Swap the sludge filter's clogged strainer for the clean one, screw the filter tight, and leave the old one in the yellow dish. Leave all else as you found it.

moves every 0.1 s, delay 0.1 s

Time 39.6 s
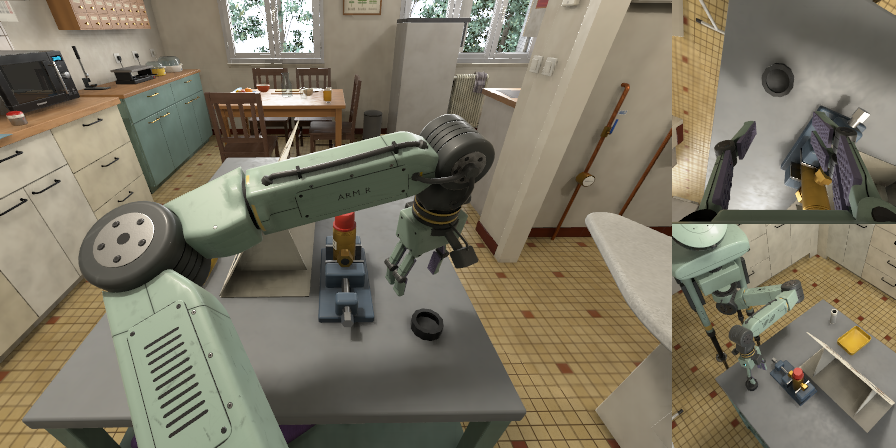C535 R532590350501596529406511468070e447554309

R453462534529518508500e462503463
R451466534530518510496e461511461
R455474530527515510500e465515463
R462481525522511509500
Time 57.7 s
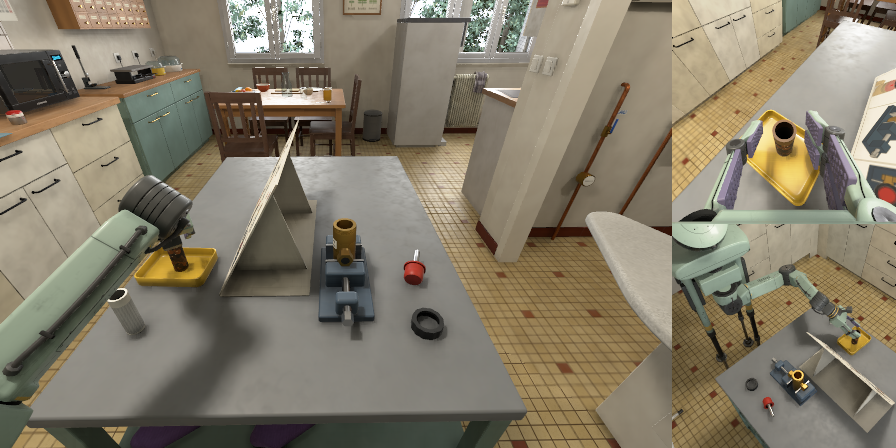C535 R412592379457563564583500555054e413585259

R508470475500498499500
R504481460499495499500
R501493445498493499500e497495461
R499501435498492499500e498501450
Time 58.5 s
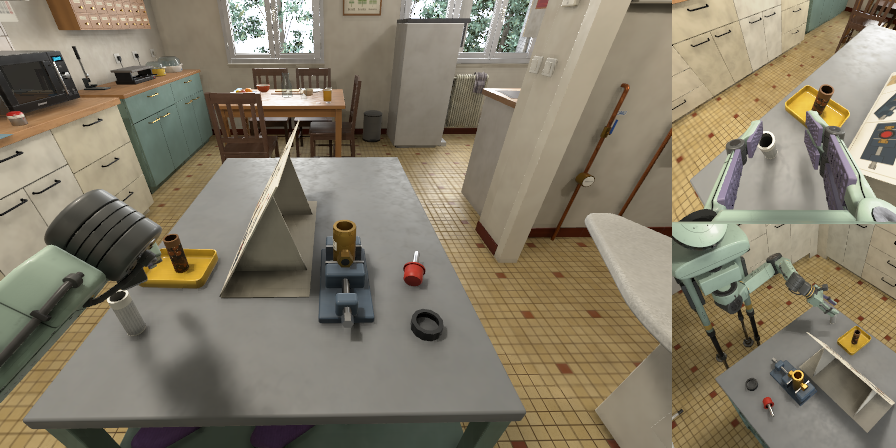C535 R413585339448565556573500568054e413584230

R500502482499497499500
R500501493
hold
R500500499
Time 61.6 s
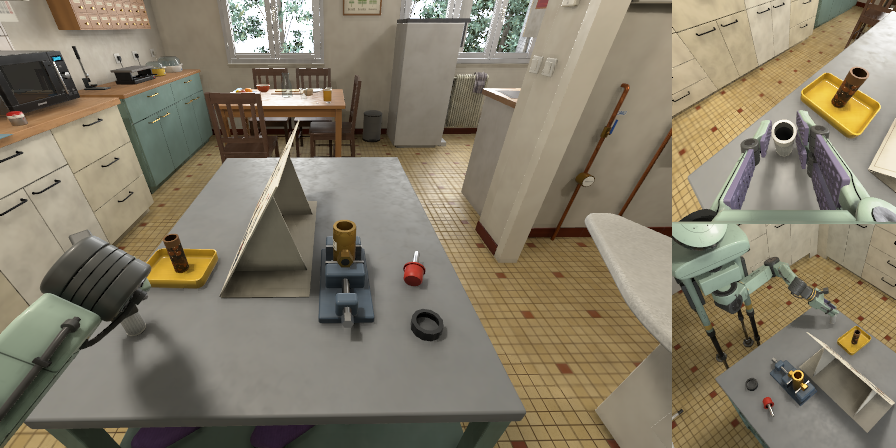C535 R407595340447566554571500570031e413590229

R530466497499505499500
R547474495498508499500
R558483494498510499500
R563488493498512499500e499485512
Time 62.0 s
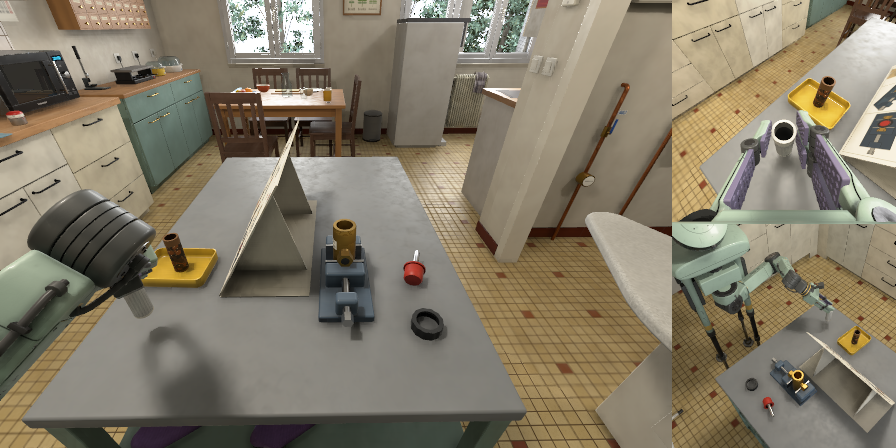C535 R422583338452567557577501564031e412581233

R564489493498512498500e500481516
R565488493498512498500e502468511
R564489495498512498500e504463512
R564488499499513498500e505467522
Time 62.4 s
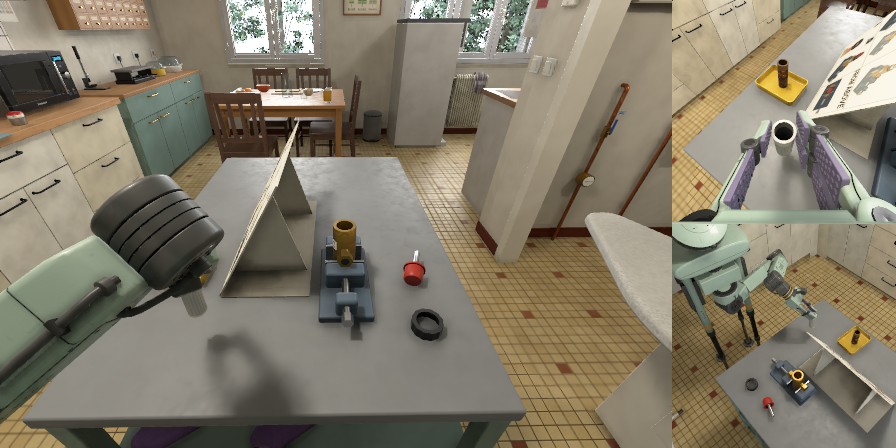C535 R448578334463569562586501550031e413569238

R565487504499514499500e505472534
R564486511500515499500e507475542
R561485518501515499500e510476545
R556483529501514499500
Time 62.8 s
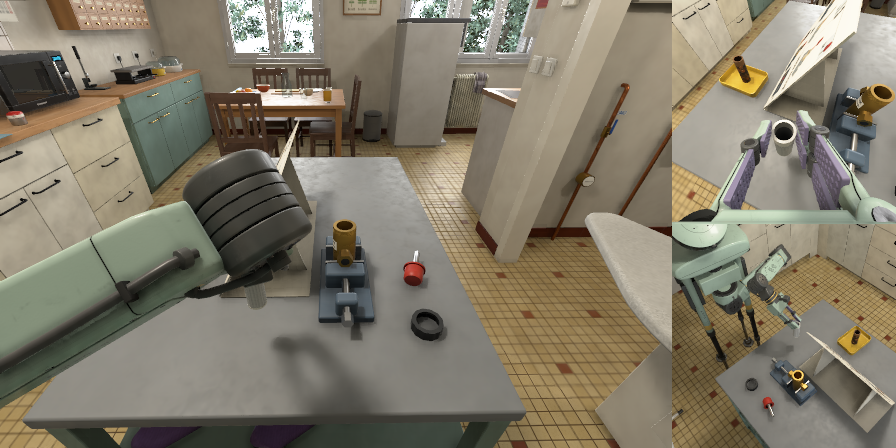C535 R475572337477570567595500532031e417557254

R550482538502513500500e516484556
R542482548503513500500e517491554
R534482554503513500500e517495546
R528482557503512500500e517496539
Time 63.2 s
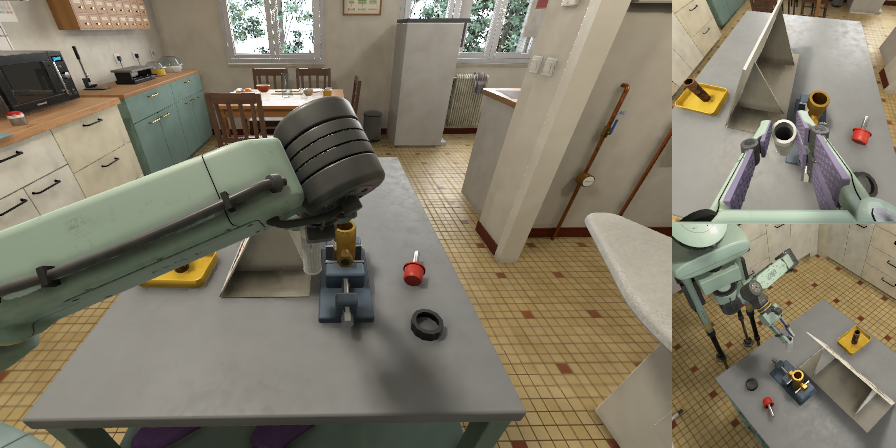C535 R494565353489569572599500515031e424552275

R526484557504511500500e518498537
R521491549505510500500e514502529
R516498539504508500500
R508504522
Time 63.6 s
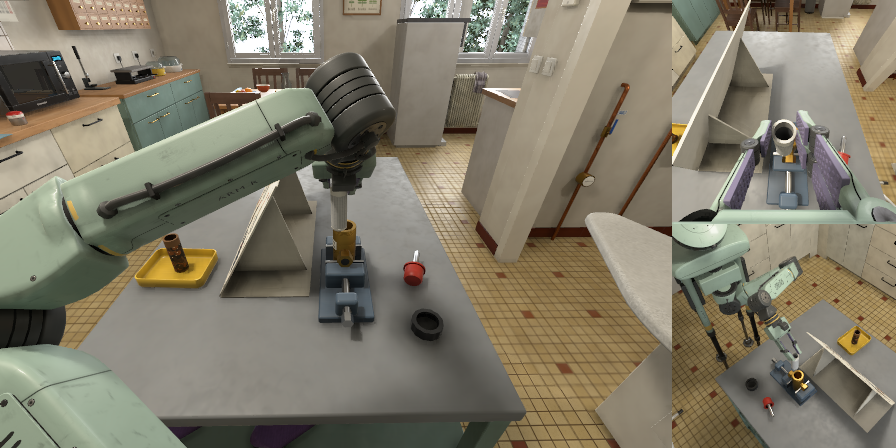C535 R504560374500566575600500500031e431551288

R503508509502502500500
R500506502
hold
hold
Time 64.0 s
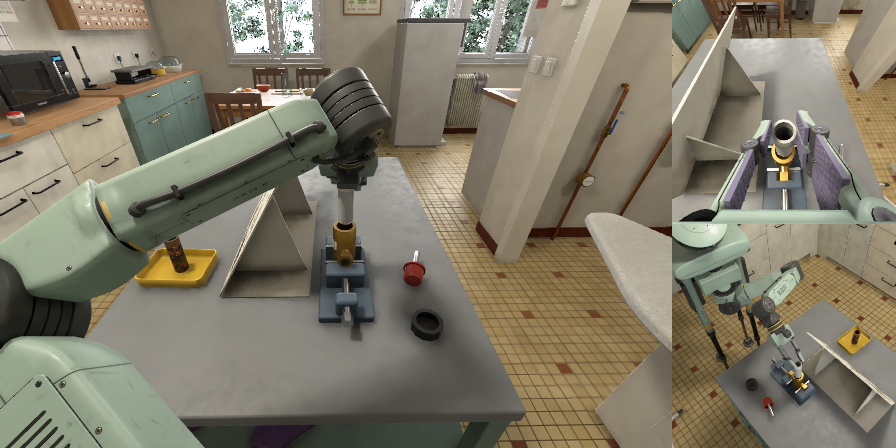C535 R506562378502564576600500497031e431553289

hold
hold
R500505500
R500511499
R499515500
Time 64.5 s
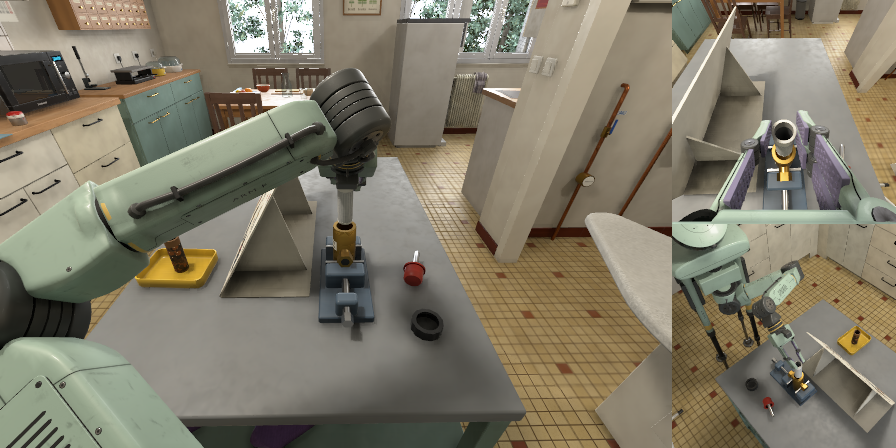C535 R506564378502565576600500497031e430554289

R499517500
R500522500
R500526500e496510499
R500528500e496510499
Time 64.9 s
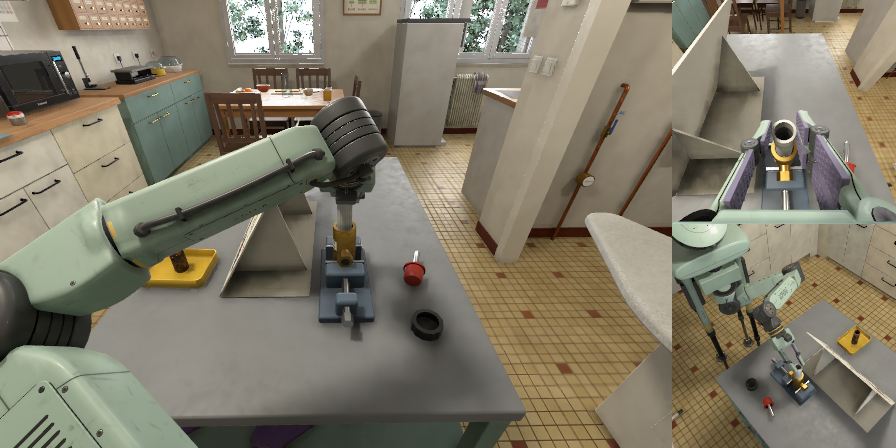C535 R506571378502564576600500497031e428558289

R500527500e496510499
R500520500
R500514500
R500508500
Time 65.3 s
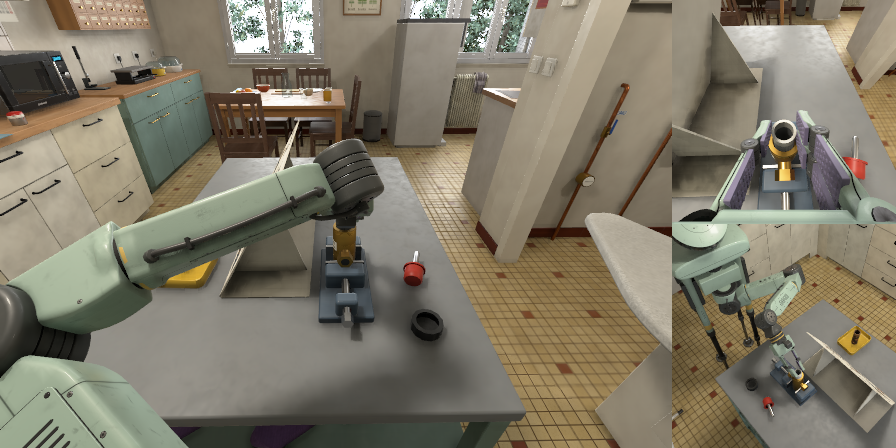C535 R506581378502564577600500497031e427562289

R500507500
hold
hold
R500502500499500500500
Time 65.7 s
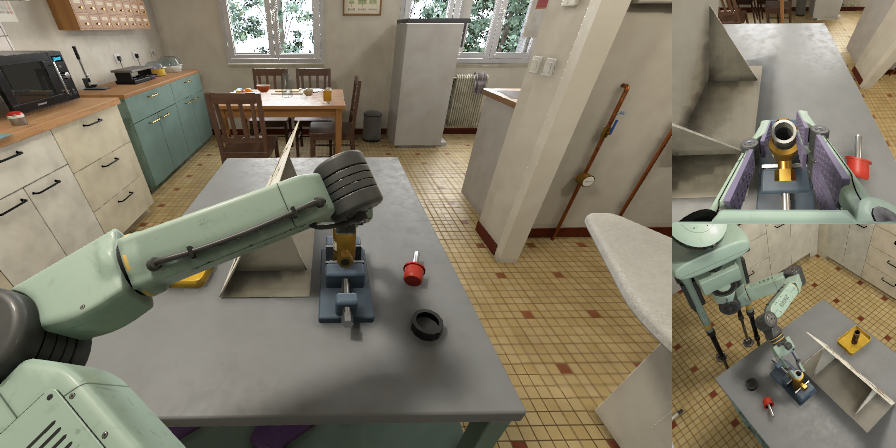C535 R506583378502564577600500497031e427563289

hold
R500500500500500500500
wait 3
R500500500500500500519
hold
hold
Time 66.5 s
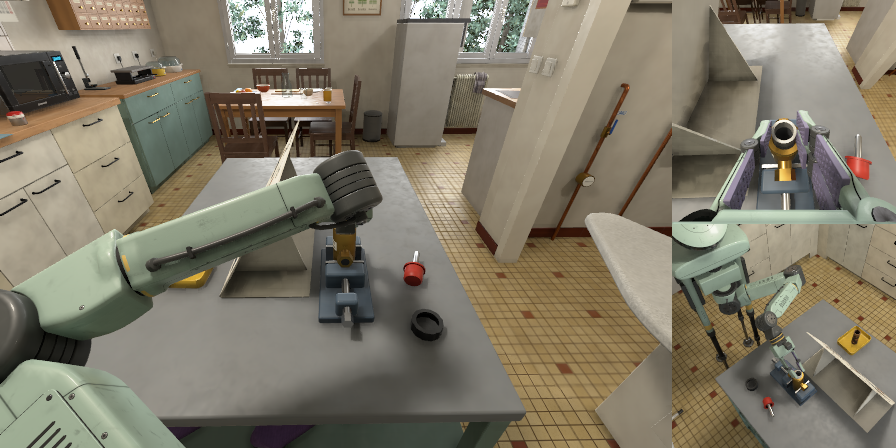C535 R506583378502564577600500497036e427563289

hold
hold
hold
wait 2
R500491494499500500500
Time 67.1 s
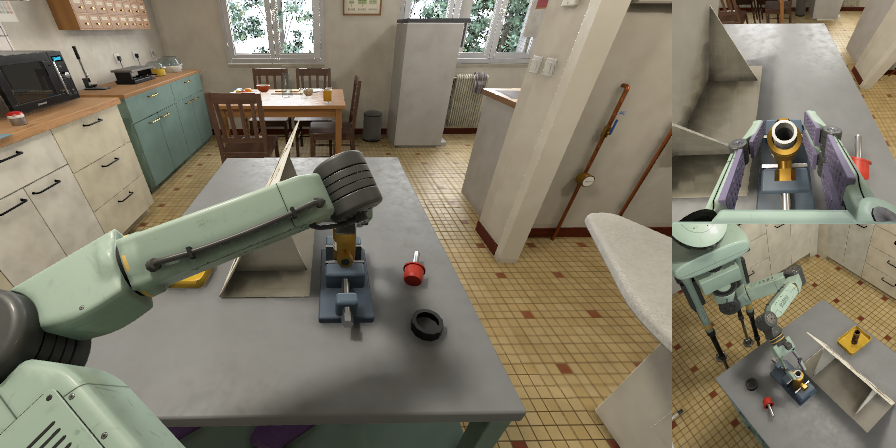C535 R506583378502564577600500497050e427563289

R501482488
R505474483
R513475481500502500504
R530486483499504500500
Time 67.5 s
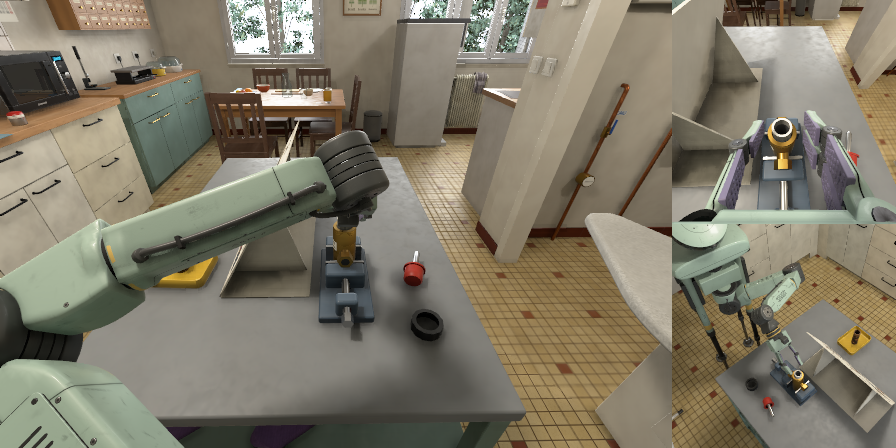C535 R508574372503565576600500496050e428558287

R545502485499507500507e517487519
R550522487499509501500
R545538488499510500504
R539546490499511500500
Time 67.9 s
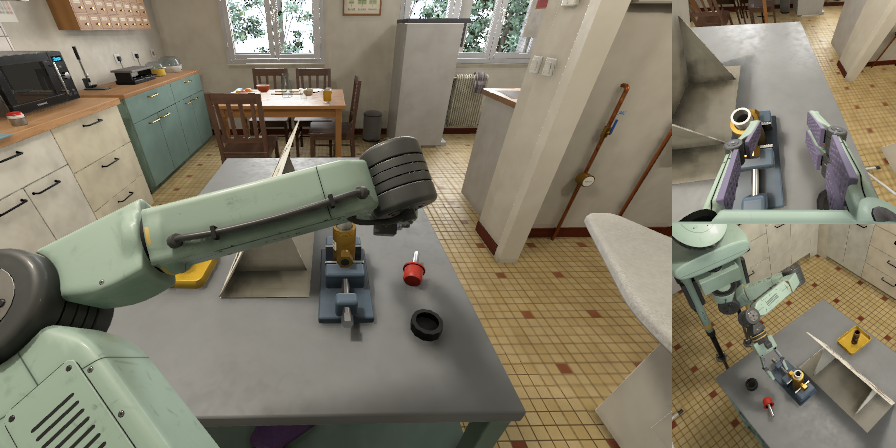C535 R524579367510566575599501486058e433555294

R535548491500512500503
R529543492500510499500e505519514
R522536493500508499500
R514523496
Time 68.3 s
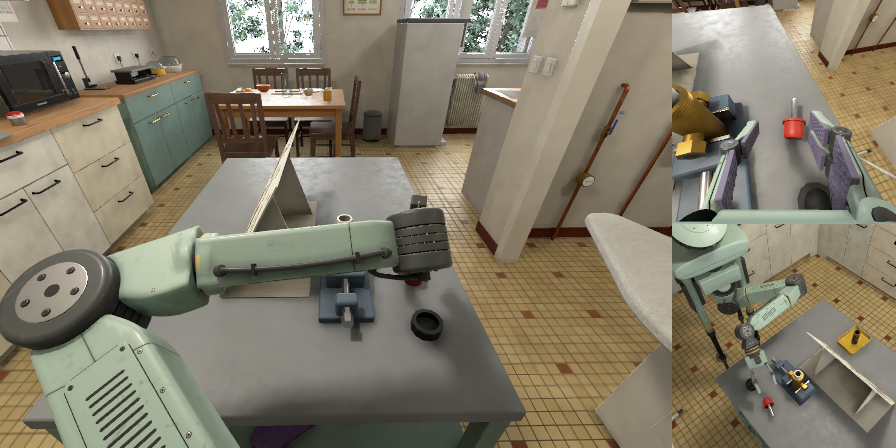C535 R539599362522566572596500471063e437564303

R508513498500503500500
hold
hold
hold
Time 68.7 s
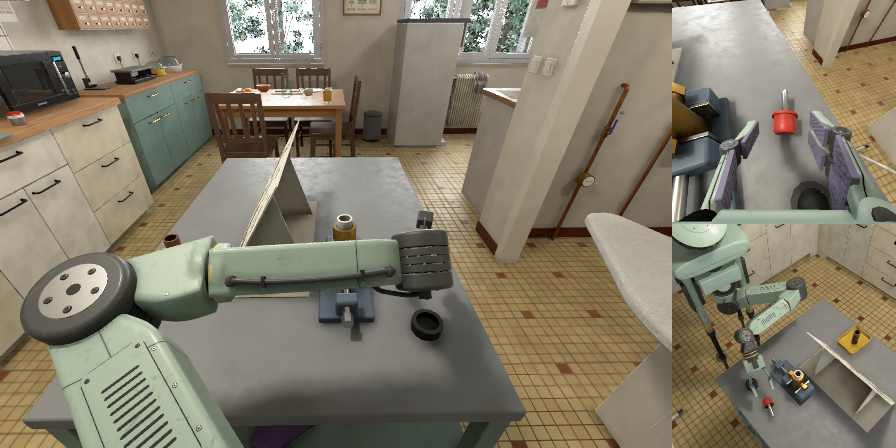C535 R541602362524565572595500468063e437566304

R500500500
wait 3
R501507503
R503515507500500500497
R504520509
R504519509501500500496
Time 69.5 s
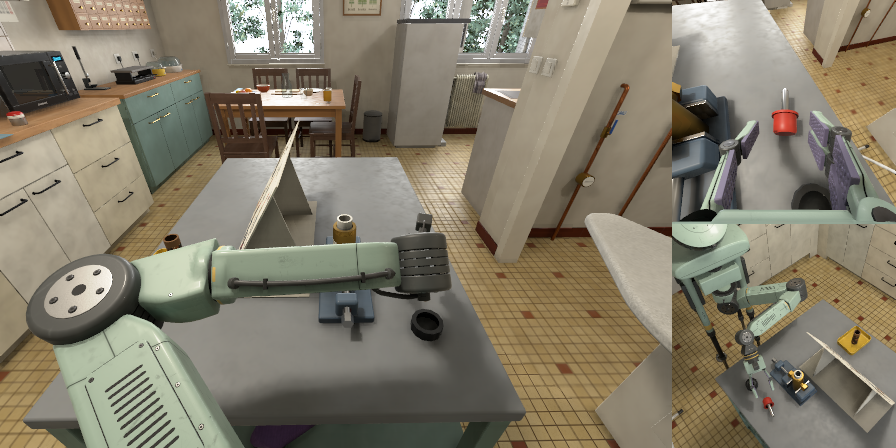C535 R542606364524566572595500469061e438569306

R503519509
R502518509
R502514507500501500500
R502509504
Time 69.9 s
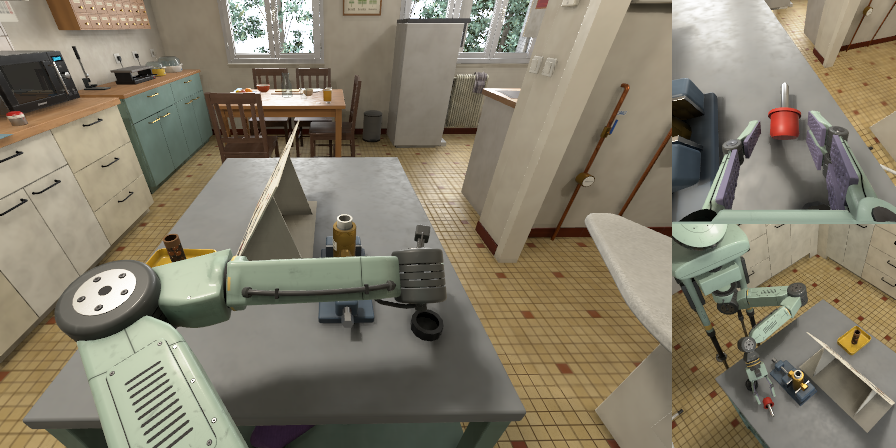C535 R543614368524565572595500469059e439573308

hold
hold
hold
R500500500500500500471
hold
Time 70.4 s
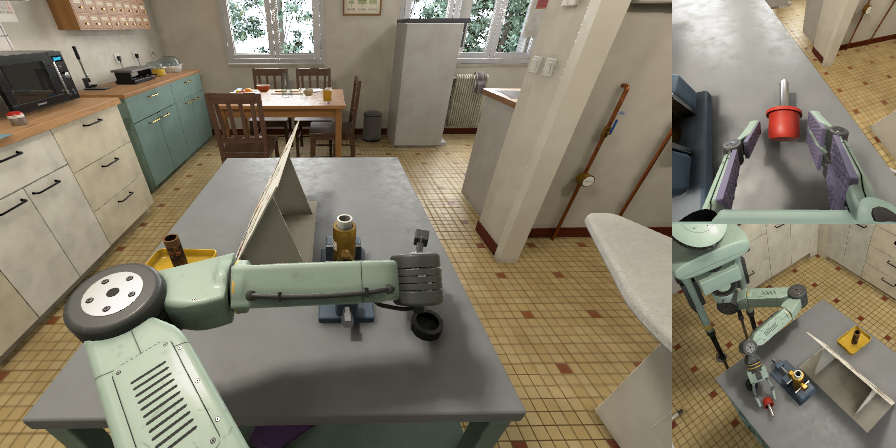C535 R543615368524565572595500468059e440574308

hold
hold
hold
hold
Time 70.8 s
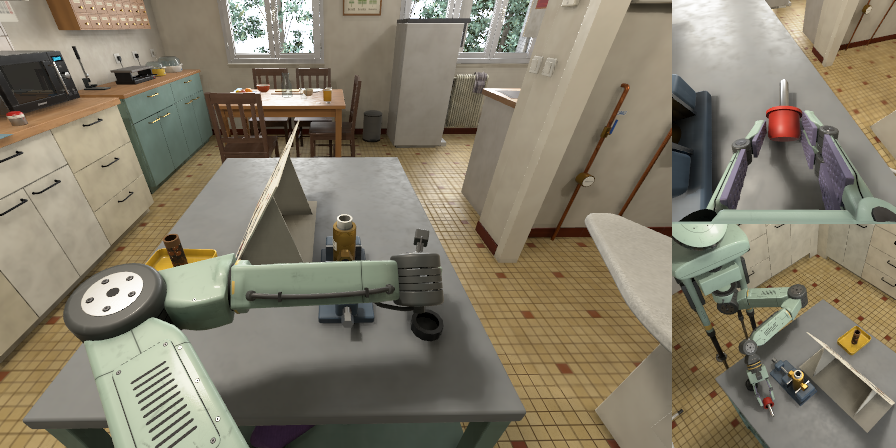C535 R543616368524565572595500468041e440574308

hold
hold
hold
hold
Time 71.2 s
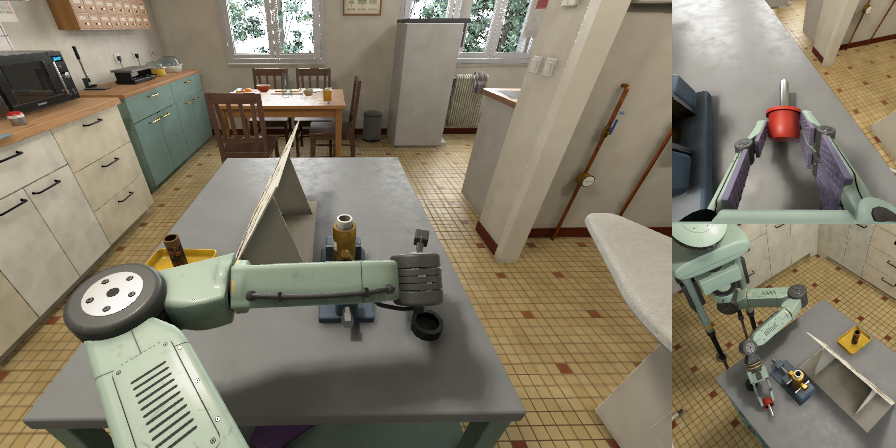C535 R543615368524565572595500468040e440574308

hold
hold
R500487500
R499474501500500499500
R497463503499498498500
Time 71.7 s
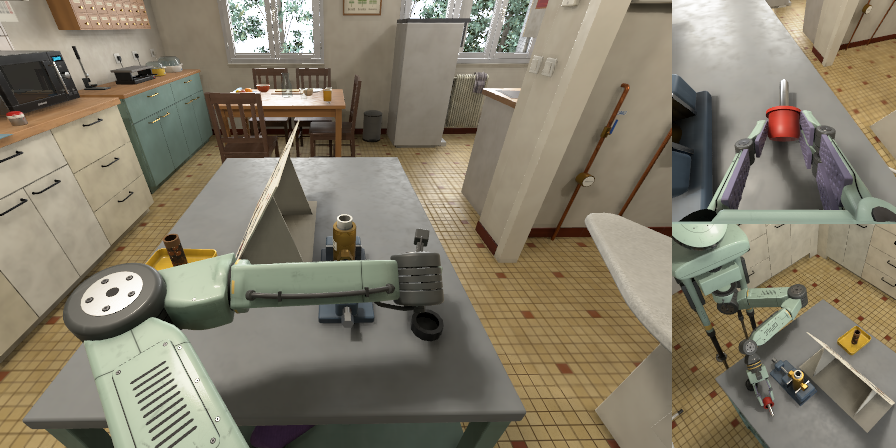C535 R543612368524565572595500468040e439571307

R495461505499495495500
R494465506496487487500
R493471507494478479500
R493476508492473475500e503505505
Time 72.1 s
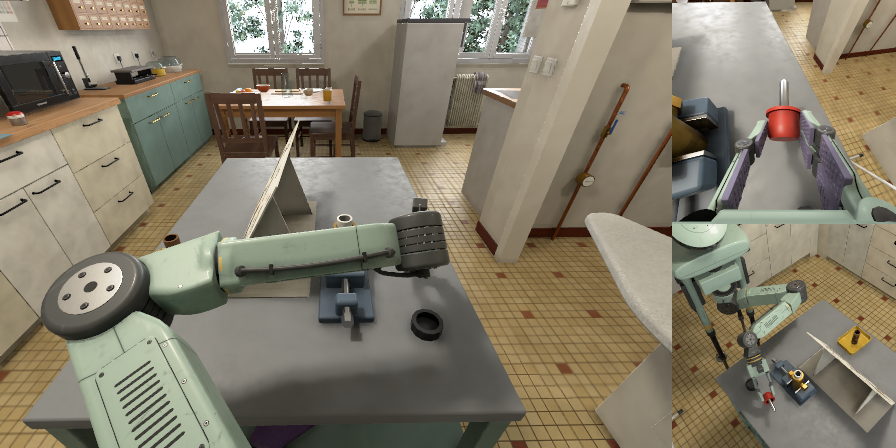C535 R541597370524565572597486481040e439569307

R492477509492472473500e504505505
R491477509493473473500
R489477510494472474500
R490478510494473474500
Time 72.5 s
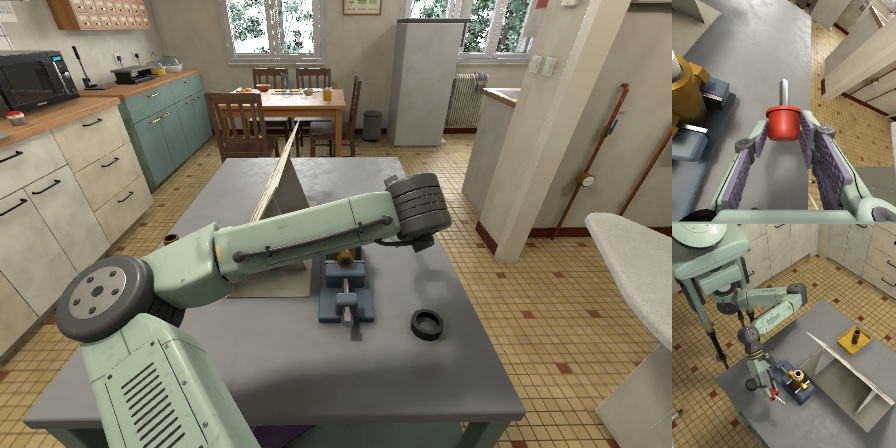C535 R538588374520566573584451522040e441571309

R490477510494472473500
R489478509494472473500e505502505
R489479508494473474500
R490480507495473474500
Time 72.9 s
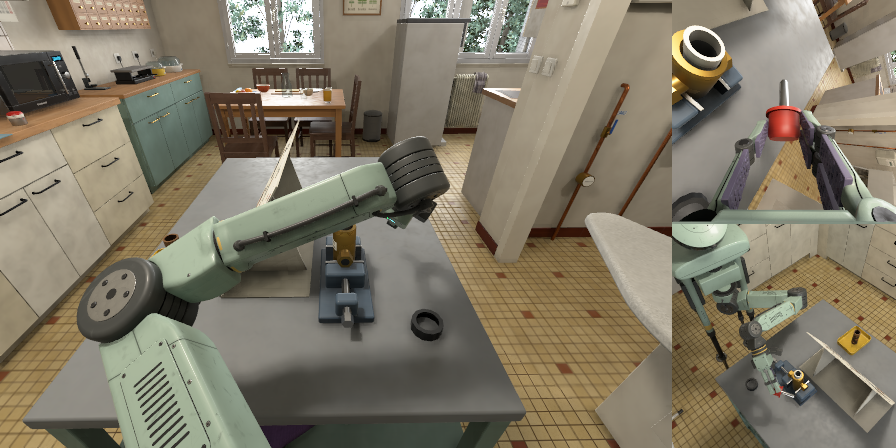C535 R534580377516566573550430551040e443573311

R490481507496472473500
R489482506496472473500
R488483505496472473500
R486482504496472472500e502501502
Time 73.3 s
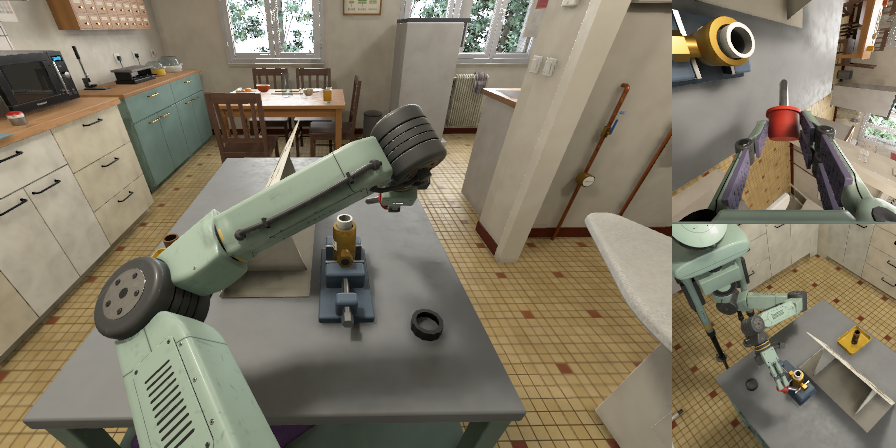C535 R529571381512566574490426567040e446575314

R485482503497472473500
R481482501497472473500e495493495
R479483498498473473500e491491491
R476485495498472473500e484487484
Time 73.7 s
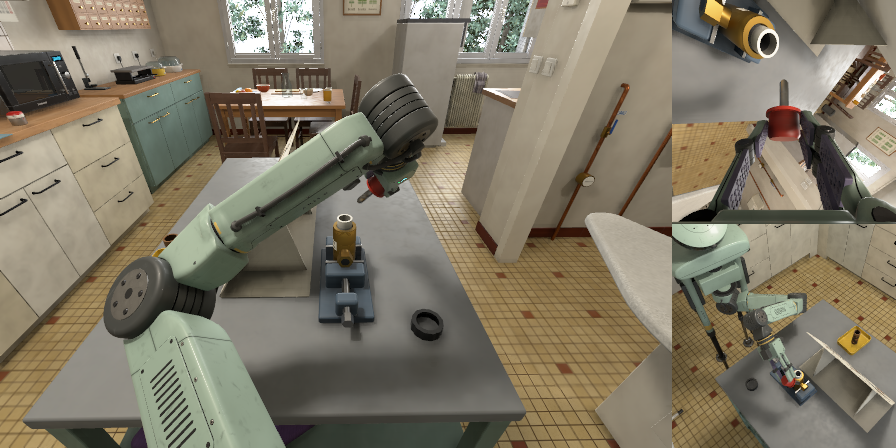C535 R521564382508566575438445556040e444573312

R476489492498473473500e486490485
R476491491499472472500e483489481
R478493491499473473500e485495484
R480498492499476476500e488502488
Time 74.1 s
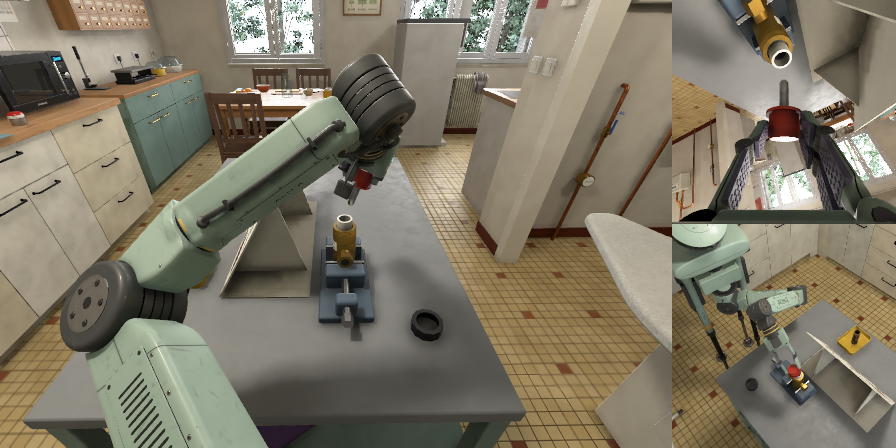C535 R511559378504565576406478525040e438569305

R484504493499481481500e489504489
R490508497500489489500e490499488
R496509498e492496489
R499506499
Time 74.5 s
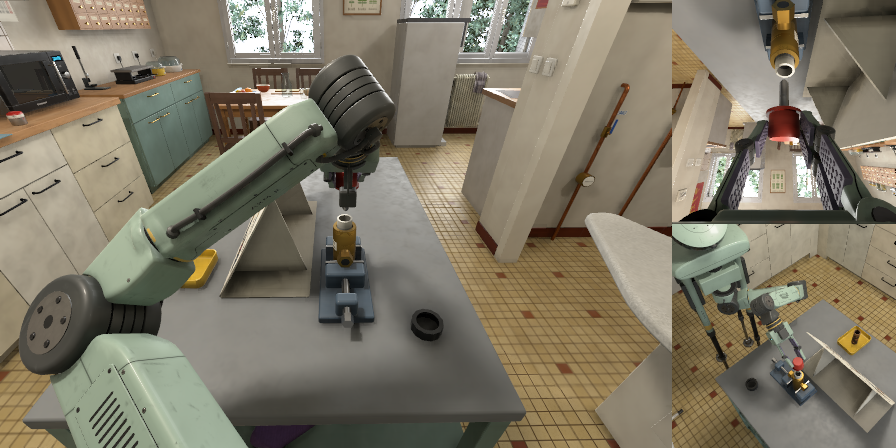C535 R506561376502565576400500503040e434570301

hold
hold
hold
hold
R500510500
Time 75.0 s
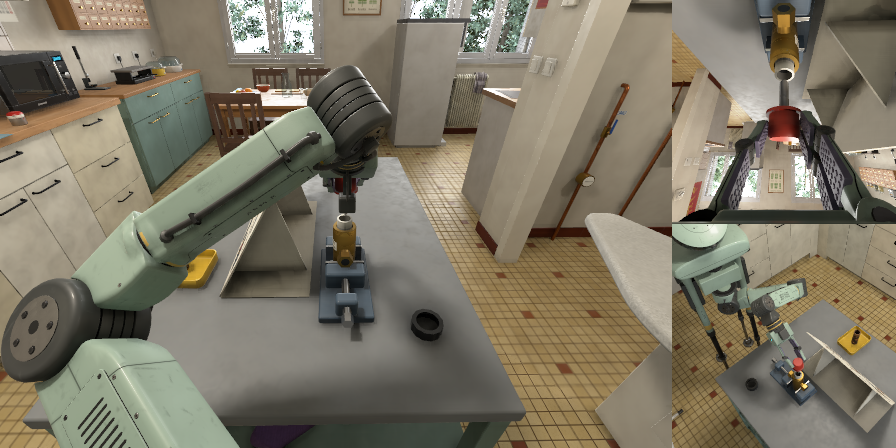C535 R506562376502565576400500503040e433570300

R500521501
R500530501
R500531500e495517496
R500525499e496513496
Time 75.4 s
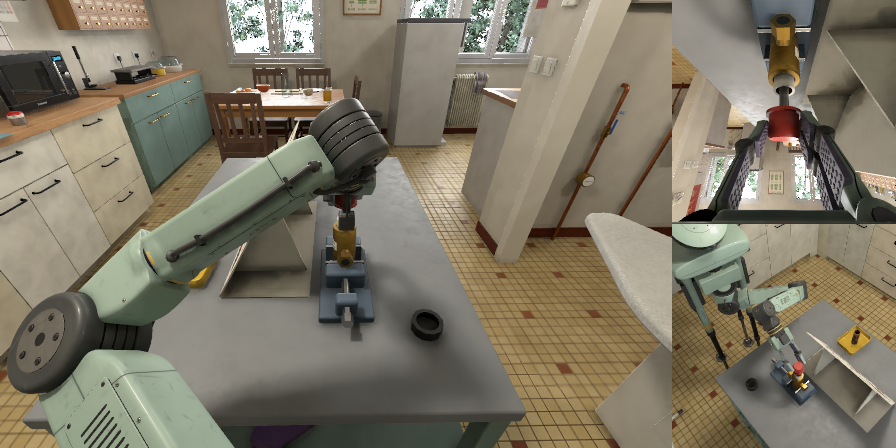C535 R506573376502565576400500503040e431577300

R500517499e497509497
R500508500
hold
hold
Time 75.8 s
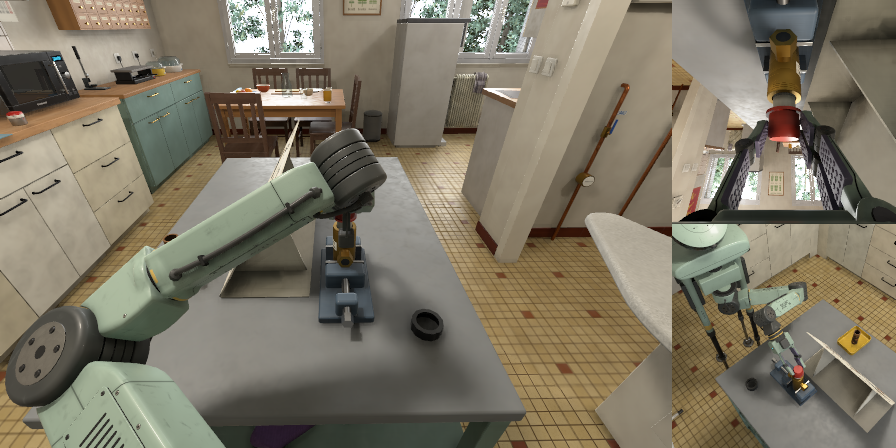C535 R506577376502565576400500503040e430579299

hold
R500500500
R500501500
R500503500
R500504500
R500505500
